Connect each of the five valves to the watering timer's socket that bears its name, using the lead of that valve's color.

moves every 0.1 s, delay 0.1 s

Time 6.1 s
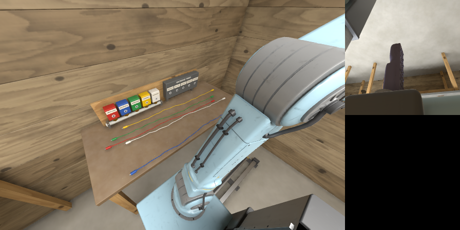C544 R617564316500600500580500560072e542522287

hold
B500496500
B500485500
B500471500
B500458500
B500448500
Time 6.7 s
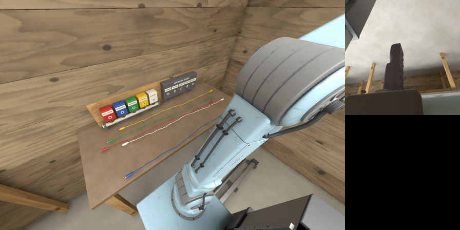C544 R617564316500600500580500560072e540522286

B500444500
B500443500
B500448500
B500456500
B499467500
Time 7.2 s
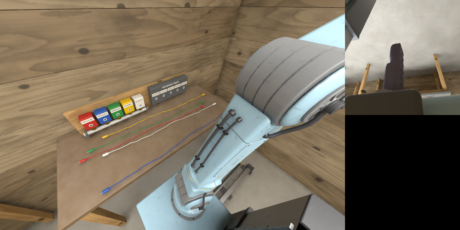C544 R617564316500600500580500560072e539522286

B499480500
hold
hold
hold
hold
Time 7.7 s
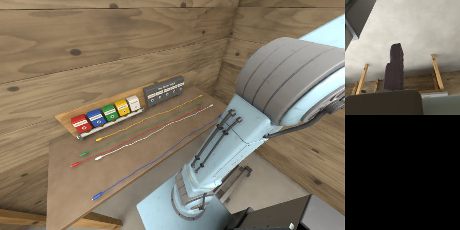C544 R617563316500600500580500560072e542522288

hold
hold
R496502506
R491505514
R483510526500499500500
R477515536501497500500
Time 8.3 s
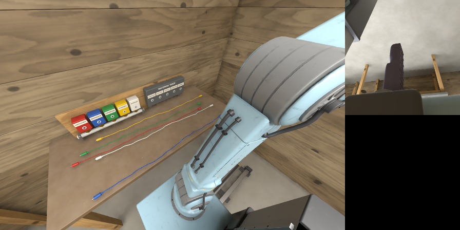C544 R615565319500600500580500560072e541522288

R470518543501495501500
R466519543501494501496
R463520542502492502500
R460521541503490502496
R458522539503488503500
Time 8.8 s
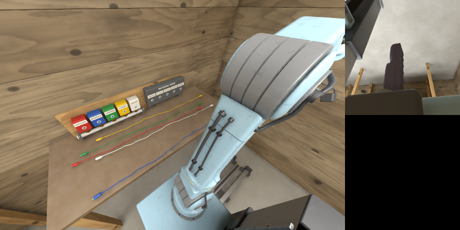C544 R599574340498600502574500567068e535521290

R455522536503488503500
R453522532503488503500
R451521529503488503495
R451521526502488503500
R450522524502489503500
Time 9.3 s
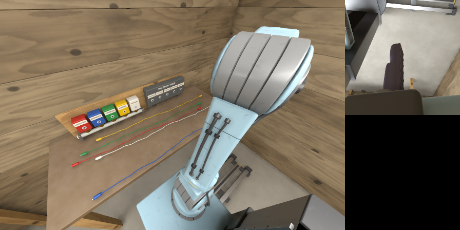C544 R574586359492599506557500582062e531521292

R448523522502489503500
R447522520502488504496
R447522517502488504500
R447521514502488504500
R444522512502488504500
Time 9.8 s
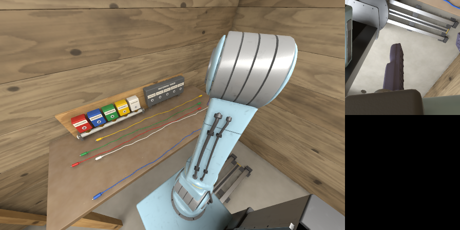C544 R546599370484599506538500593058e529521295

R444522510501489504496e504502511
R444521508501488504500
R445520507501488504500
R443521505501488504500
R443521503501488504500
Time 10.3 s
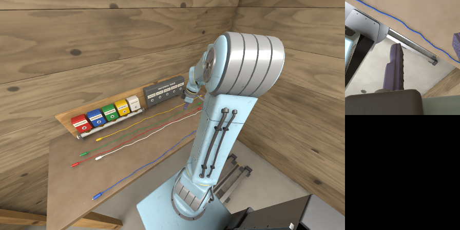C544 R516610376476597503516501599054e530522302

R444521501501489504500
R444521500500489504500
R444520499500488504500
R444519498500488504500
R442520497500488504500
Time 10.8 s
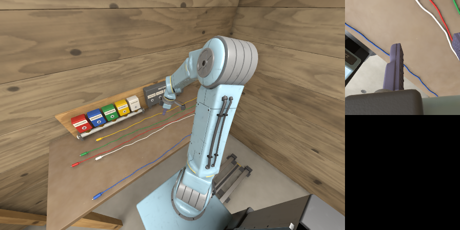C544 R485622376469595498493500600054e530527317

R443520495500489504500
R443519494499489504500
R444519493499488504500
R444520492499488504500
R445519491499489503500
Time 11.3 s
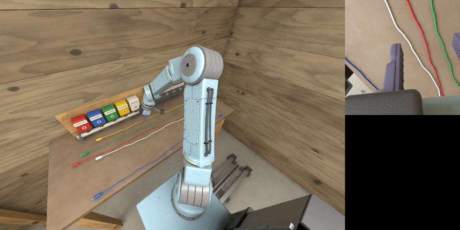C544 R454633373464593488471501596054e521536336

R444518491499490503500
R443519490499491503500
R445519489500493503500
R446518489500494502500
R446517489
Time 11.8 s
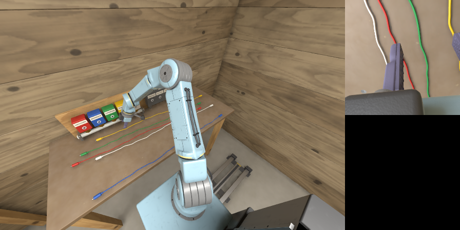C544 R423643368462590480454500589054e502549350

R449517489500499500500
R458514490
R466511492500500501500
R477507495
R486505498
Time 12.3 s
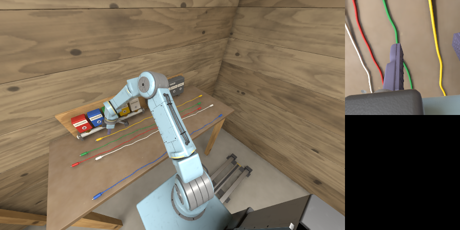C544 R398651362462590478451501587054e482560352

R494502499
hold
hold
hold
R495504497500499500500
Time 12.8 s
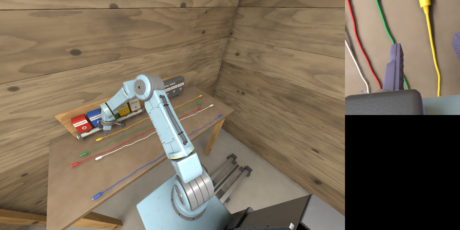C544 R394653361462590478451500587054e479562352

R490509494500498500500
R483517489500495500500
R479523487501493500500
R482525489500495500500
R489521493500498500500
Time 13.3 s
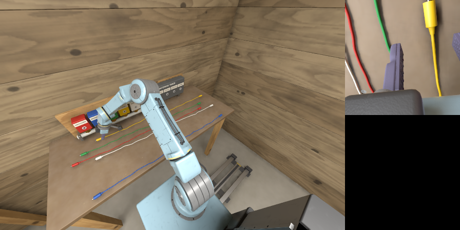C544 R387659357463590476445500583054e472568353

R495516497
R497512498
R499507499
hold
R500502499500500500460
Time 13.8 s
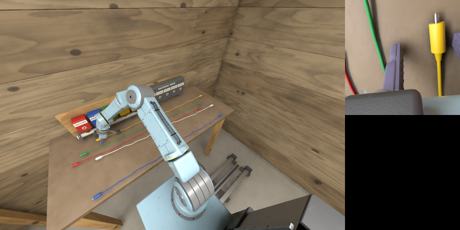C544 R384667355464590475443500582054e467573354

R500502499500500500460
R500502499500500500460
R500502499500500500460
R500502499500500499469
hold
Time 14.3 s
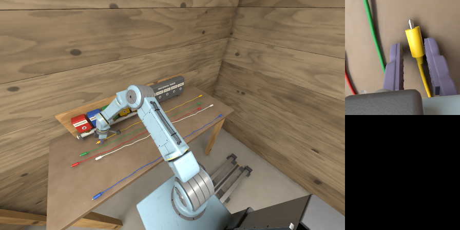C544 R384667355463590476443499582017e468573354

hold
hold
hold
hold
R500495499
R501486499
